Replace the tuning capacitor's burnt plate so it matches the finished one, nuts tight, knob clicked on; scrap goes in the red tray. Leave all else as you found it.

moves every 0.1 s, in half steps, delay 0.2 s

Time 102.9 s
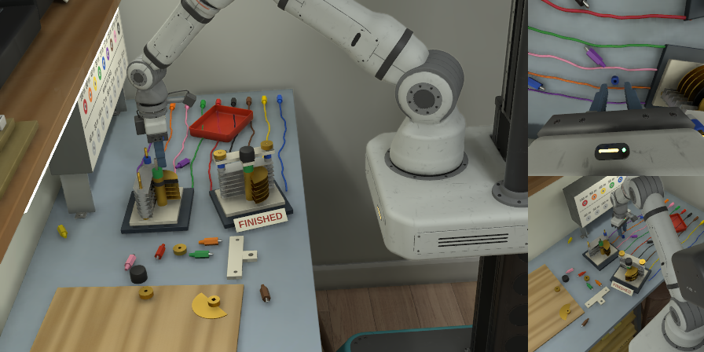C531 R426717633500600500525500403030e494598610

R496414445500418500500
R497430444500416500500
R495448443500416500500
R494470445500418500500
R495488449501424498500
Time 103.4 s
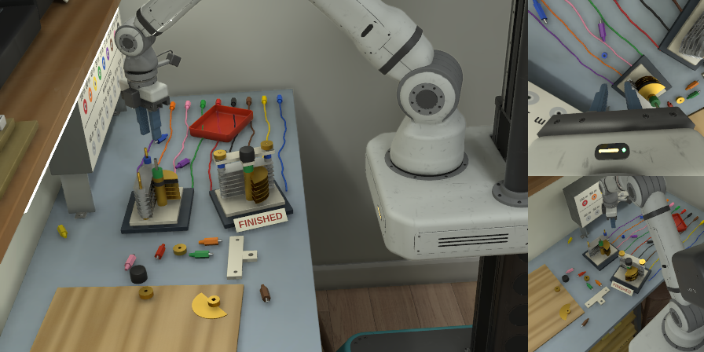C531 R426694620499600500581501441030e503585600

R495502460500440500500
R497510473498460499500
R500510487498478499500
R499506496
hold
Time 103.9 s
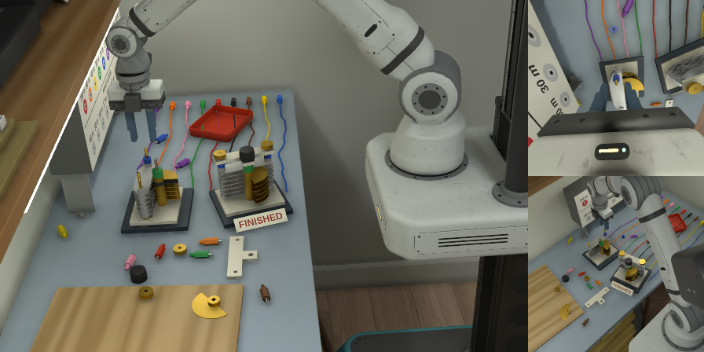C531 R425691608500600500600500499030e503583594

hold
R502502501
R502514501
R500528500
R500540500
R500544500
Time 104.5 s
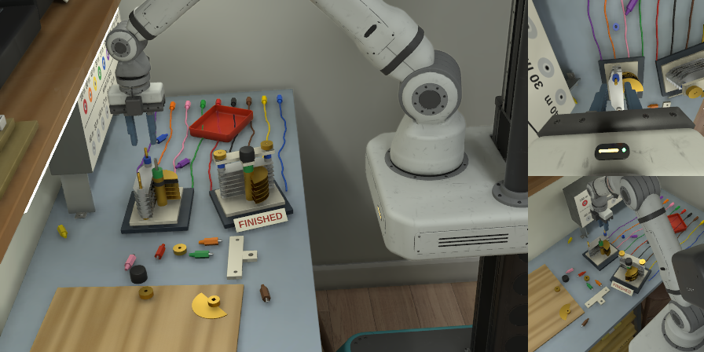C531 R425693607500600500600500502030e503584594

R500538500
R500530500
R502516501
hold
hold
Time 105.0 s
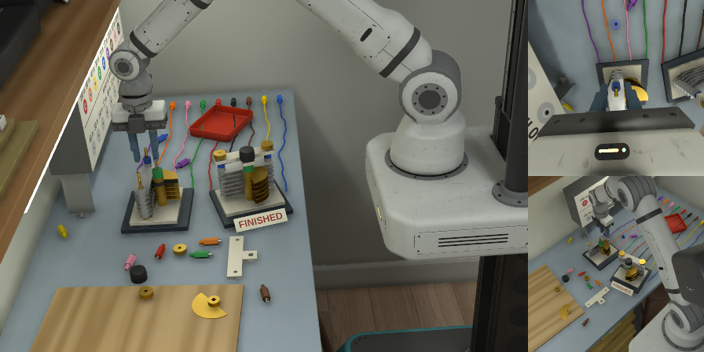C531 R425703607500600500600500502030e498588595

R500500500500500500494
hold
hold
R500498500500500500494
hold
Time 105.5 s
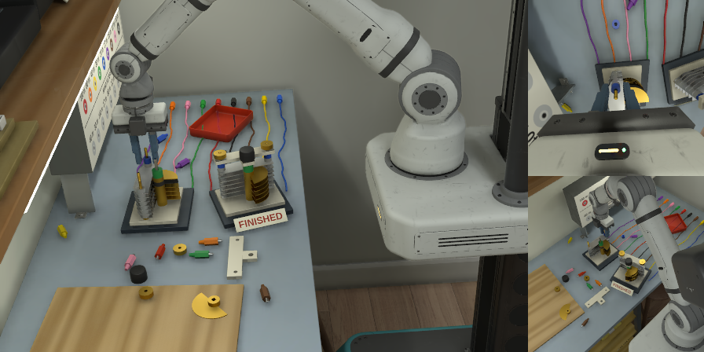C531 R425704607500600500600500502024e498589595

R500500500500500500494
R500500500
R500500500500500500494
hold
hold
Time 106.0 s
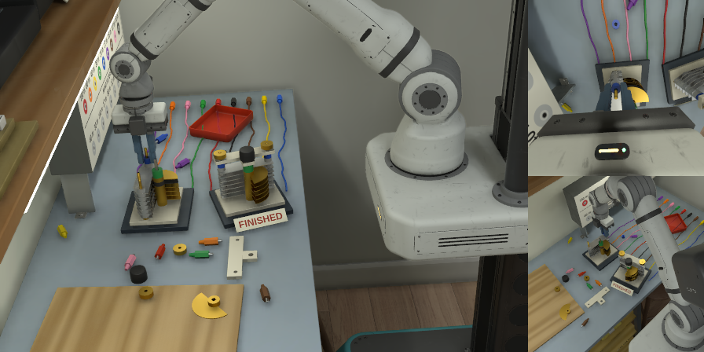C531 R425704607500600500600500502015e498589595

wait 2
R500484500
R500468500
R500456500
R500452500500502500500
R498452506500510500500
R496454516500524500500
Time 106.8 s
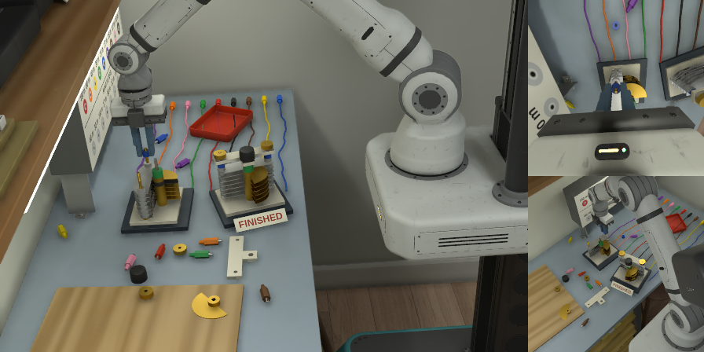C531 R425698607500600500600500502015e500586595

R490472533500548500500
R484494545500570500500
R482520551500580500500
R481540553500582500500
R483560553500582500500
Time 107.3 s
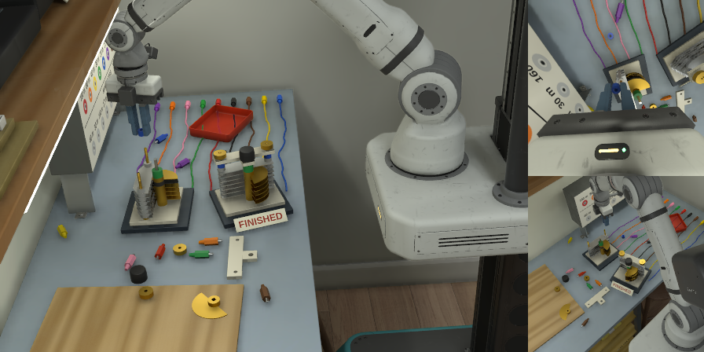C531 R422689614500600500595500468015e502585597

R483578551500580500500
R485588548502578501500
R484592543502570501500
R488586532500552500500
R493578519500532500500
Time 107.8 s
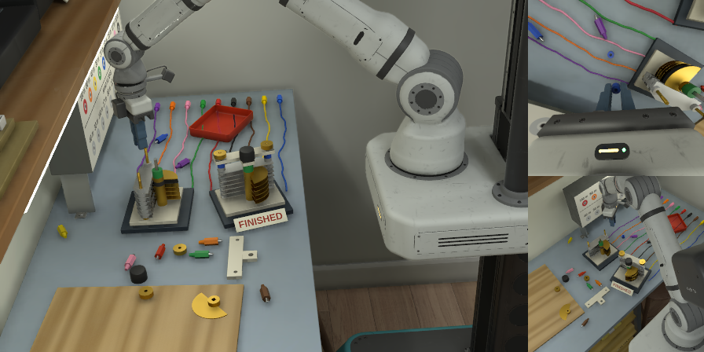C531 R417707627500600500546500411015e493598606

R499564508500516500500
R499550504
R499532502
R500518500
hold
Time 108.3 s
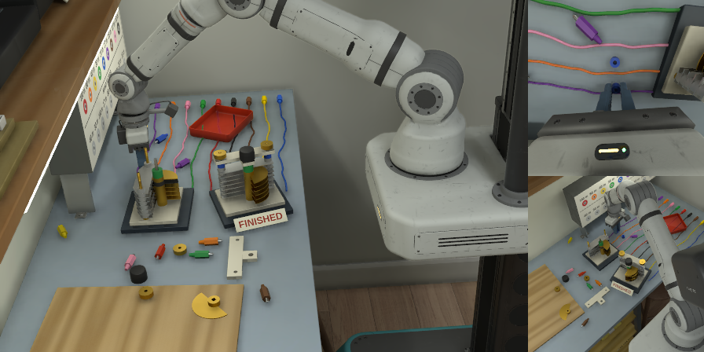C531 R416727632500600499519499402015e487612610

R502502501
hold
hold
R500502500500500500512
hold
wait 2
